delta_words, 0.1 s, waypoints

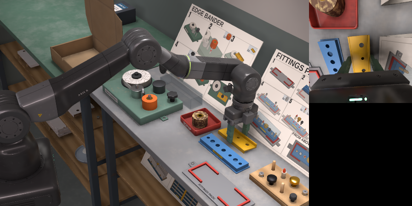R 263 1078 1407, -7 100 -4, 84 8 54, 56. Base. Camera 1095, -1 55 83, 100 2 0

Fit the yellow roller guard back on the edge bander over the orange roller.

R up 30 tipaway 0 close 11 B500500500
